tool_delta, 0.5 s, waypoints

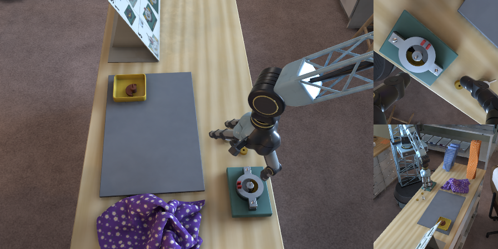R 191 856 527, 0 100 0, -62 0 78, 85, tips 0 -55 176, 30 125 157, 0 53 178, -30 125 157. Camera 952, 1 80 60, 100 -2 0

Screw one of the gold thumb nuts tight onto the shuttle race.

R460550520500500402501t500500500i500500500m500500500r500500499
